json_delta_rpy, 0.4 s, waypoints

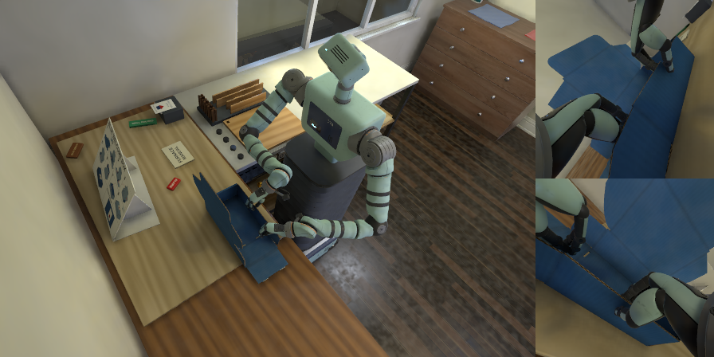R 443 30 871, 11 -3 -99, 97 -22 11, 0, tips 12 35 102, 17 42 104, 3 46 104. L 483 151 864, 37 -30 -88, -68 56 -47, 0, tips 13 -40 103, 18 -47 106, 3 -39 104. Base. Camera 920 601 2050, -42 -45 -79, -80 59 9

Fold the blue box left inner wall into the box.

{"right": {"position": {"x": -10.4, "y": -15.4, "z": 0.5}, "rotation": {"roll": -0.1, "pitch": 0.5, "yaw": 13.8}, "grip": 0.01, "thumb": {"thumb_x": 6.1, "thumb_y": 31.2, "thumb_z": -20.1}, "index": {"index_x": -1.8, "index_y": -23.9, "index_z": -15.1}, "middle": {"middle_x": 0.9, "middle_y": -10.4, "middle_z": -5.9}}, "left": {"position": {"x": -41.0, "y": -7.9, "z": -0.9}, "rotation": {"roll": 0.0, "pitch": 0.0, "yaw": 0.3}, "thumb": {"thumb_x": -0.6, "thumb_y": -0.3, "thumb_z": 0.0}, "index": {"index_x": 0.2, "index_y": 2.8, "index_z": -0.9}, "middle": {"middle_x": 0.5, "middle_y": -0.9, "middle_z": 0.3}}, "base": {"forward": -0.1, "left": 0.1, "turn_left": 0.0}}
